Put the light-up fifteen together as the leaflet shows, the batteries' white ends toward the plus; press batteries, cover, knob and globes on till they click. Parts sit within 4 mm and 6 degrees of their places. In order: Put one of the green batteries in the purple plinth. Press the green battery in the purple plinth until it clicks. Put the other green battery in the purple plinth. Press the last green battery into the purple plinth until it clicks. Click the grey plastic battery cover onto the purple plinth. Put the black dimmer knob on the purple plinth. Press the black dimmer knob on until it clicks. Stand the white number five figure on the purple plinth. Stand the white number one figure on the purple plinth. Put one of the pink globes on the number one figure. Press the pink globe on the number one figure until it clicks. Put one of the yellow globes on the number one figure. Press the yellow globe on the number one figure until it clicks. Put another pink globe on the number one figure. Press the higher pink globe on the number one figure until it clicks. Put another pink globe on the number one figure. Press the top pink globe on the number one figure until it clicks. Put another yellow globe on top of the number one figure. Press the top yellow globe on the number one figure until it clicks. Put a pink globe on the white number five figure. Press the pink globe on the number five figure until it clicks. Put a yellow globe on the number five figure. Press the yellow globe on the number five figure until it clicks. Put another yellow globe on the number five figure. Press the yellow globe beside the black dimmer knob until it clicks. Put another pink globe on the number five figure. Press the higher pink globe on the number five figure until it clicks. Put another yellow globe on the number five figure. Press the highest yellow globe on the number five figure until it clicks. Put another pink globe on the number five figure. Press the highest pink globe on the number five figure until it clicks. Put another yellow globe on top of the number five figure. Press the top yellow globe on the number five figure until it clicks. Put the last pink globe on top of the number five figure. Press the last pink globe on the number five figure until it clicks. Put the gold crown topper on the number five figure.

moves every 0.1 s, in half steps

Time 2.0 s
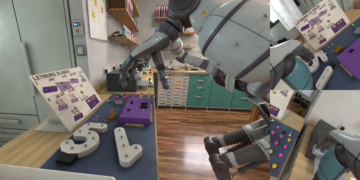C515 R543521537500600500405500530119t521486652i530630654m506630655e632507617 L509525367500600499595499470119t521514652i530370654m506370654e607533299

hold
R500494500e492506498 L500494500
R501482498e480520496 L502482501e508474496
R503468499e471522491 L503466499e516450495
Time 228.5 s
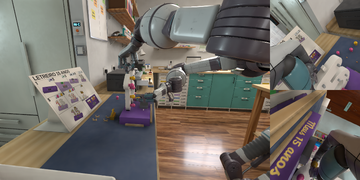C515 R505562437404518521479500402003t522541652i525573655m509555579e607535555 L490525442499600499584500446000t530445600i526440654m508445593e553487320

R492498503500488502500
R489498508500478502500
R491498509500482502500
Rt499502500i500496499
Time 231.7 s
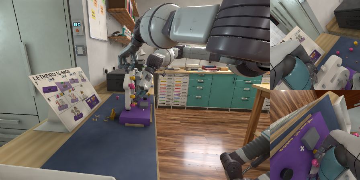C515 R503564449450582526482520404031t521523653i522593655m509554593e597494550 L490526442499600499584500446000t530445600i526440654m508445593e553487320

R494510499
R495506497
R497502494
R499500492
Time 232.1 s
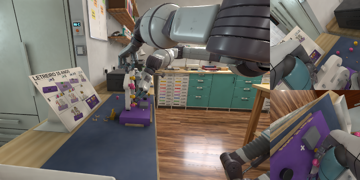C515 R502566449450582526482520404031t521523653i522593655m509554593e596495549 L490525442499600499584500446000t530445600i526440654m508445593e553487320

R499500492
R499500492
hold
hold
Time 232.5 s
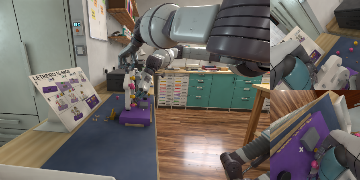C515 R501566447450582526482520404031t521523653i522593655m509554593e595495548 L490525442499600499584500446000t530445600i526440654m508445593e553487320

hold
R503500495i500500499
hold
R503500493
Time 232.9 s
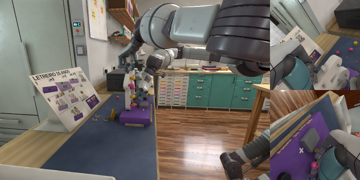C515 R502566447450582526482520404031t521523653i522593654m509554593e595495548 L490525442499600499584500446000t530445600i526440654m508445593e553487320

R503500495e497492496
R505500495i500501501
R505500495
hold
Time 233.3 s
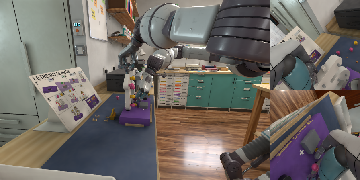C515 R503566446450582527482520404031t521523653i522594655m509554593e595494548 L490525442499600499584500446000t530445600i526440654m508445593e553487320

hold
hold
R502496500t500504500i500496500
R506490499t500507500i500492500
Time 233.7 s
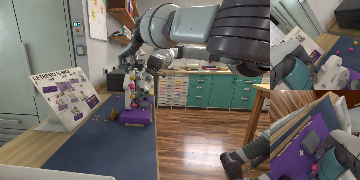C515 R503565445450582526482520404030t521523653i522593655m509554593e595494548 L490526442499600499584500446000t530445600i526440654m508445593e553487320

R512484496498500500500t500510500i500494500
R515480492496500503500t500504500i501494500
R518480485495498505500t500503500i501495500
R515482480493496509500t500499500i500497500
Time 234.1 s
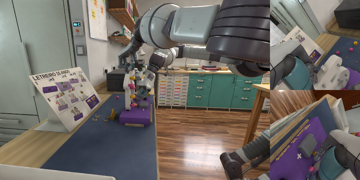C515 R505562444448582525482518403019t521531653i523586655m509554593e596493549 L490525442499600499584500446000t530445600i526440654m508445593e553487320

R506494473490496514500t500504499i500495499m500500499
R495504466486496518500t500501500i500498500m500500501
R493512465484494518500m500500501
R491512467484494518500t500503499i500496499m500500499e503538506 Li500501500
